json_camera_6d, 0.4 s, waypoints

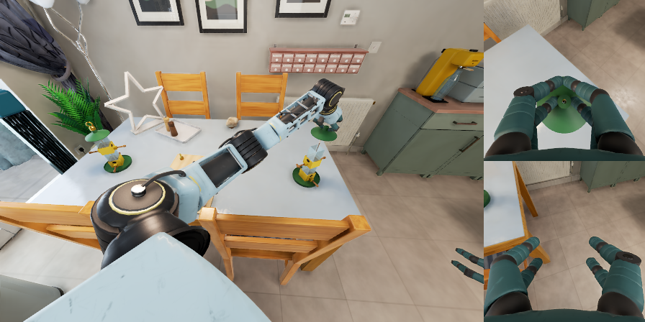R 648 283 435, 28 1 96, 93 25 -28, 71, tips 19 -44 131, 19 44 131, -19 43 131, -19 -44 131. L 360 -155 669, 49 21 84, 68 52 -53, 0, tips 19 4 130, 19 -9 130, -19 -17 131, -19 17 131. Base. Head 49 43. Camera 687, 0 -73 -69
{"right": {"position": [0.648, 0.283, 0.435], "rotation": [0.246, -0.967, -0.060, 0.927, 0.253, -0.277], "gripper": 0.071, "thumb": [0.019, -0.044, 0.131], "index": [0.019, 0.044, 0.131], "middle": [-0.019, 0.043, 0.131], "ring": [-0.019, -0.044, 0.131]}, "left": {"position": [0.360, -0.155, 0.669], "rotation": [0.549, -0.829, -0.109, 0.676, 0.516, -0.525], "gripper": 0.000, "thumb": [0.019, 0.004, 0.130], "index": [0.019, -0.009, 0.130], "middle": [-0.019, -0.017, 0.131], "ring": [-0.019, 0.017, 0.131]}, "base": [0.000, 0.000, 0.000], "head": [0.850, 0.756]}

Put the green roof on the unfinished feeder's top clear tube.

{"right": {"position": [0.648, 0.283, 0.435], "rotation": [0.245, -0.968, -0.060, 0.927, 0.252, -0.277], "gripper": 0.071, "thumb": [0.019, -0.043, 0.131], "index": [0.019, 0.044, 0.131], "middle": [-0.019, 0.044, 0.131], "ring": [-0.019, -0.045, 0.131]}, "left": {"position": [0.362, -0.145, 0.678], "rotation": [0.548, -0.829, -0.112, 0.673, 0.516, -0.529], "gripper": 0.000, "thumb": [0.019, 0.002, 0.130], "index": [0.019, -0.005, 0.129], "middle": [-0.019, -0.011, 0.130], "ring": [-0.019, 0.011, 0.130]}, "base": [0.000, 0.000, 0.000], "head": [0.849, 0.756]}
